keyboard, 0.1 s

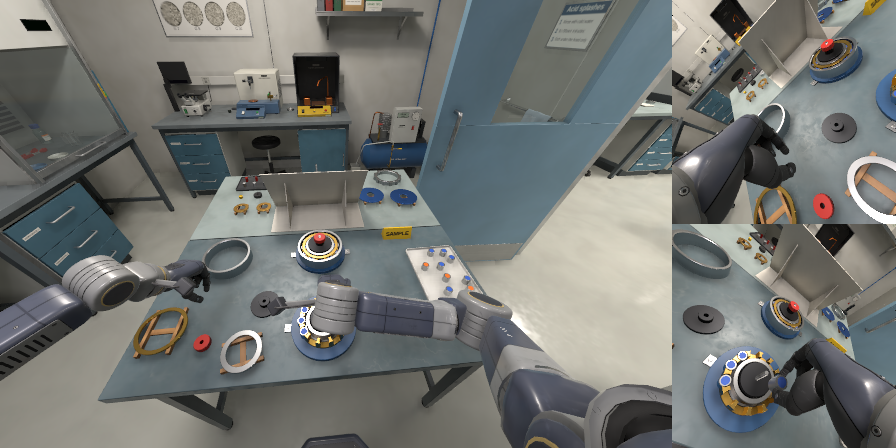R -20 533 292, 1 100 0, -6 0 100, 9, tips 15 30 124, 15 64 125, 6 45 63, -10 43 56, -22 42 50. L -342 510 318, 0 100 0, -9 0 -100, 6, tips 15 -32 125, 16 -62 125, 6 -44 74, -10 -40 66, -22 -39 60. Base. Camera 682, 0 66 76, 100 0 0

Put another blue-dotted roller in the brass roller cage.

R> a11 f8 s9 x9 L> x1
